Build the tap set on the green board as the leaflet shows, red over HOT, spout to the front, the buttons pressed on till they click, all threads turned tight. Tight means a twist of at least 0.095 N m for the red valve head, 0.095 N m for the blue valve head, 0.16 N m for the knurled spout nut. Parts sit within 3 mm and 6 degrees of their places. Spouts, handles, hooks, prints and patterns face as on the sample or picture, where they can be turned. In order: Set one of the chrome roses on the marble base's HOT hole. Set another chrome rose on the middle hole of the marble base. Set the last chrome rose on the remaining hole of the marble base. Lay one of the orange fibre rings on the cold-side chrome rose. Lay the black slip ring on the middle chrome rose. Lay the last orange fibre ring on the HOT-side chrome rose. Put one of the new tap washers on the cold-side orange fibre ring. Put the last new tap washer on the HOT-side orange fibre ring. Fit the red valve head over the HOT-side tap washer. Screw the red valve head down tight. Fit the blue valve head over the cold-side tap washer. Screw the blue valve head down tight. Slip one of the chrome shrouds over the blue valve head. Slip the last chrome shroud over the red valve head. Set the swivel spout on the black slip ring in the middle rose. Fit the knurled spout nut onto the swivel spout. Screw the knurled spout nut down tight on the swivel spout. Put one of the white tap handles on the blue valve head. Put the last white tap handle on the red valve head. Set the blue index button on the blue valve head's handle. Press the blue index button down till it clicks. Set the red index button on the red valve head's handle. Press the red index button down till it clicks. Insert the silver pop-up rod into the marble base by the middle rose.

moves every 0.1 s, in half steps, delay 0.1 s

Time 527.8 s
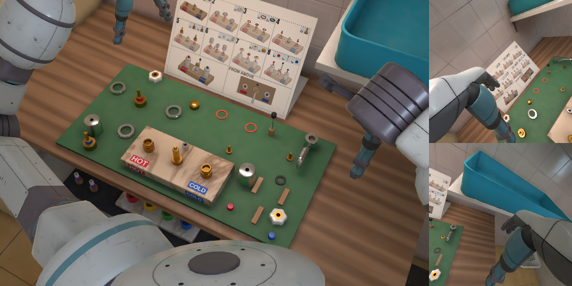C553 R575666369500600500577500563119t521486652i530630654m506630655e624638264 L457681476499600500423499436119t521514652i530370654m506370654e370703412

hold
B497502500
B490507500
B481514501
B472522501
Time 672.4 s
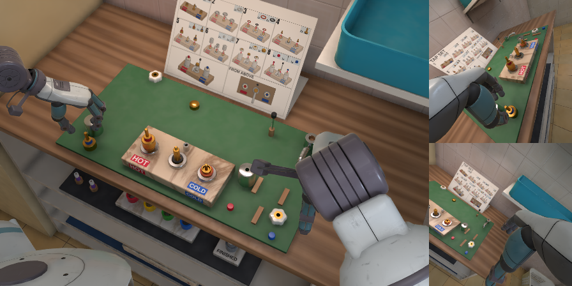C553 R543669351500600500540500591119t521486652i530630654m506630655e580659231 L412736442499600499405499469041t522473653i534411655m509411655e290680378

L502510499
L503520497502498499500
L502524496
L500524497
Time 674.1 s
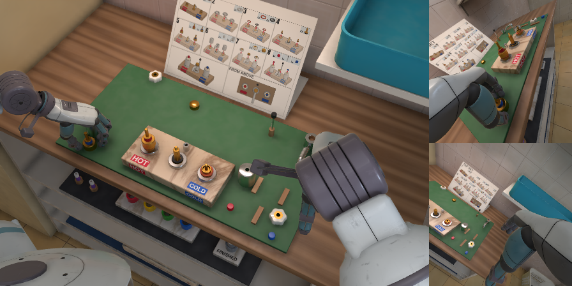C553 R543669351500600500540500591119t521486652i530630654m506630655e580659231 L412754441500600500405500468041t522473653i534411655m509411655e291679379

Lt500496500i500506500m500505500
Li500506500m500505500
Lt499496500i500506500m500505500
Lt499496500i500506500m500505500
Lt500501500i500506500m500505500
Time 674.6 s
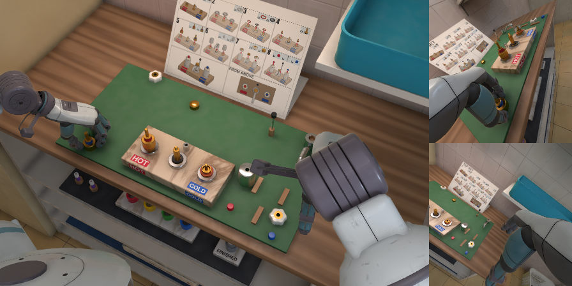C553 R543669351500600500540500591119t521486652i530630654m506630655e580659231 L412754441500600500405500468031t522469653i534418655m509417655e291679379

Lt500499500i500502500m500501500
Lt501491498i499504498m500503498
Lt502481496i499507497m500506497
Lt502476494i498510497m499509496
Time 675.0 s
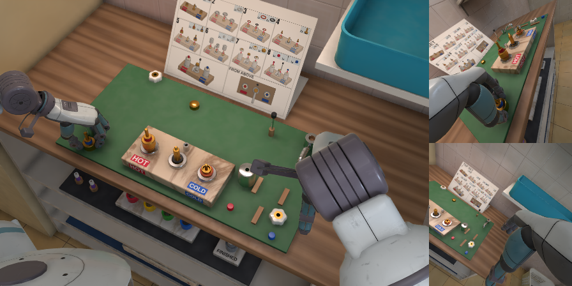C553 R543669351500600500540500591119t521486652i530630654m506630655e580659231 L412754441500600500405500468028t521468653i534421655m509419654e291679379

Lt502479494
Lt502479495i498512497m499510497
L500492500t502479494
L500480500
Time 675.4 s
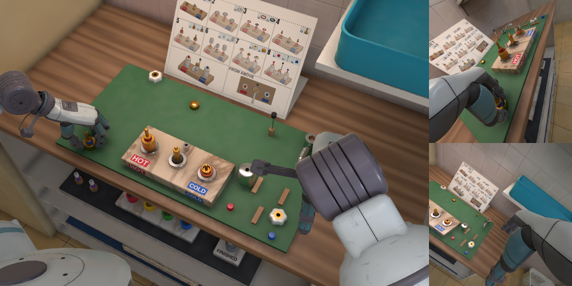C553 R543669351500600500540500591119t521486652i530630654m506630655e580659231 L412753441500600500405500468026t521467653i534421655m508419654e291679379

L500462500500496500500
L499442498500490500500e494500487
L500420497500482500500e491500484
L502402499500476500500e495496488
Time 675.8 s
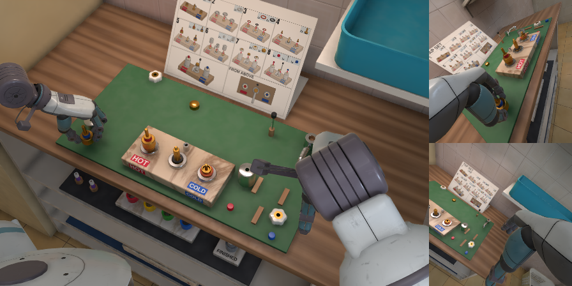C553 R543669351500600500540500591119t521486652i530630654m506630655e580659231 L412742441500600500408500461026t521467653i534421655m508419655e290679376

L516398494500472500500e503494503
L537408485500472500500e511496522
L563432478500472500500e526498549
L585462470500472500500e541502573
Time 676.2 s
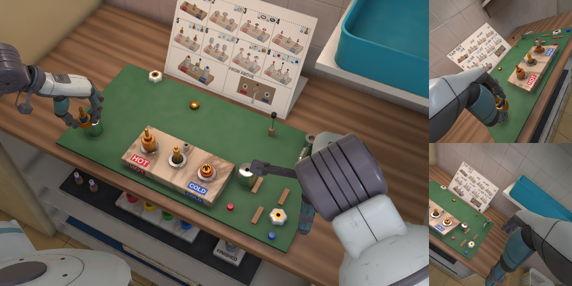C553 R543669350500600500540500591119t521486652i530630654m506630655e580659231 L419723439500600500418500443026t521467653i534421655m508419655e292678381

L598488467500472500500e557510593
L601500465500472500500e573520606
L602504466500472500500
L605502469500472500500
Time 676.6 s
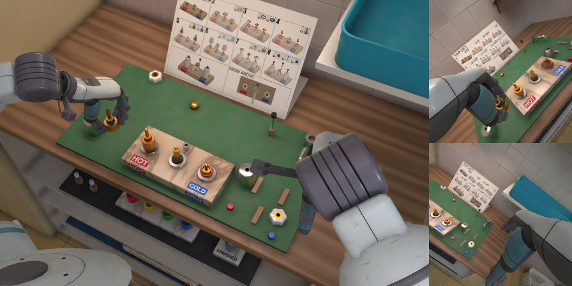C553 R543669351500600500540500591119t521486652i530630654m506630655e580659231 L440722432500600500431500428026t521467653i534421655m508419655e307681402

L605502469500474500500
L602502469500474500500
L598504464500474500500
L597506460500472500500
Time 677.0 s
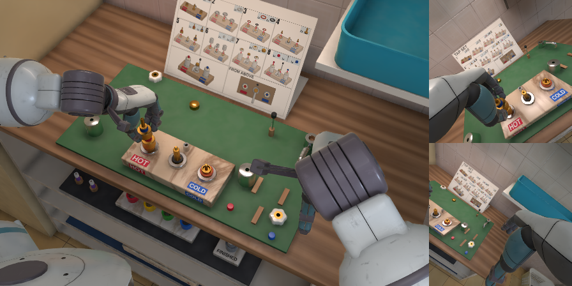C553 R543669351500600500540500591119t521486652i530630654m506630655e580659231 L462722425501600500447500415026t521467653i534421655m508419655e335690425

L597506457498472501500e669538580
L600506460500472503500e679532566
L601510462501472502500e677522549
L600522463501472502500e665504534
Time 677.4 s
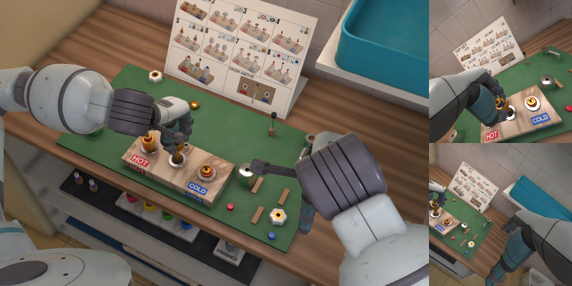C553 R543669351500600500540500591119t521486652i530630654m506630655e580659231 L482724416501600500465500406026t521467653i534421655m508419655e371697439

L581536471501474502500e625482521
L547552484500480500500e569472507
L519554495500486500500e522478505
L502540499e503484500
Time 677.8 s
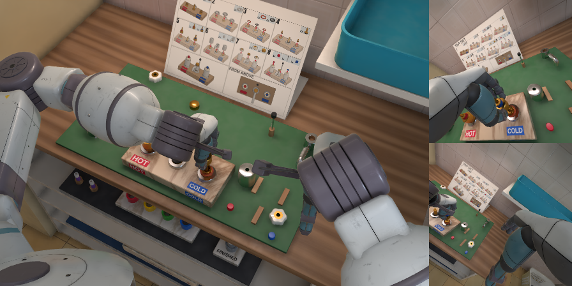C553 R544669351500600500540500591119t521486652i530630654m506630655e580659231 L494734412500600500480500402026t521467653i534421655m508419655e389693442

L497524500e499490498
Le494494500
L500504500
hold
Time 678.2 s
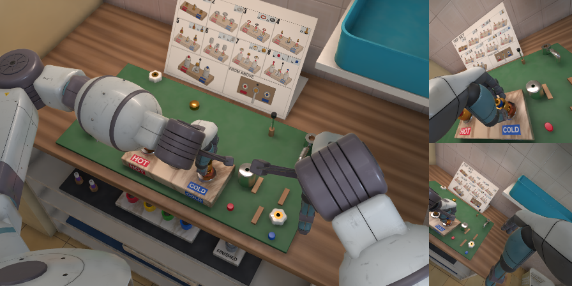C553 R543669351500600500540500591119t521486652i530630654m506630655e580659231 L494737412500600500481500402026t521467653i534421655m508419655e388692442

hold
L502500496
L505502493
L505508493
L503512497
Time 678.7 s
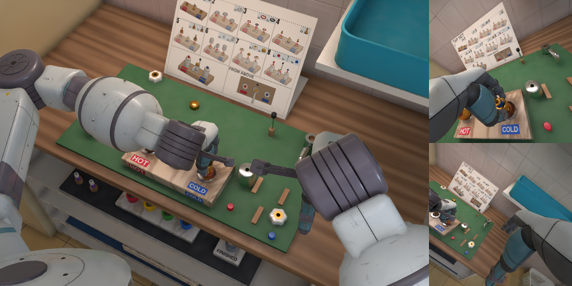C553 R543669351500600500540500591119t521486652i530630654m506630655e580659231 L494738412500600500481500402026t521467653i534421655m508419655e389693442

L500512500
L498508501
L498504501
hold
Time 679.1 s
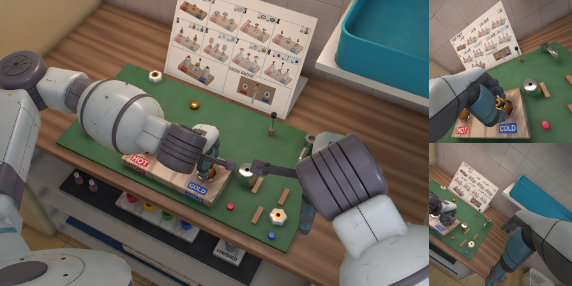C553 R543669350500600500540500591119t521486652i530630654m506630655e580659231 L495739411500600500481500402026t521467653i534421655m508420654e389694442

hold
L500500500
hold
hold
hold
L500500500
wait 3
L500502500500508500500t501479494m501509496
L498504501500522500500
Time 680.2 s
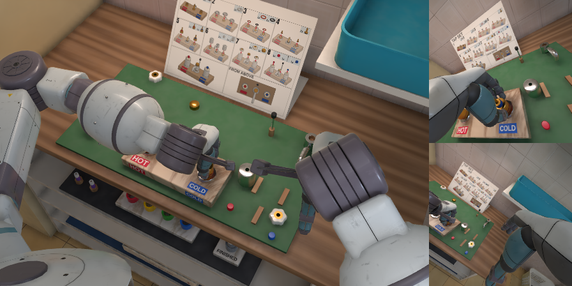C553 R543669351500600500540500591119t521486652i530630654m506630655e580659231 L495739411500600500480500402026t521467653i534421655m508420655e389694442

L498504501500542500500
L498504501500560500500
L498504501499580498500e396494483
L497504500499594498500
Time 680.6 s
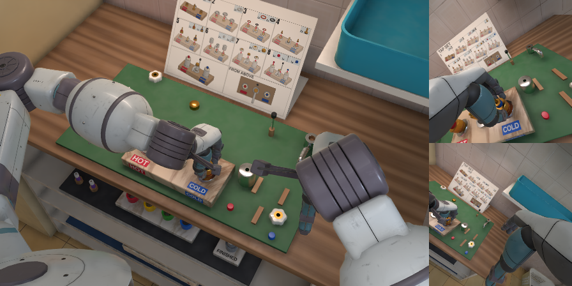C553 R543669350500600501540500591119t521486652i530630654m506630655e580659231 L495740411500600501448500414026t520467653i534422655m510420654e374693440

L497502500499594498500e398488476
L497502500499588498500
L498502501499584498500t503478494
L498502501497580497500e457496486
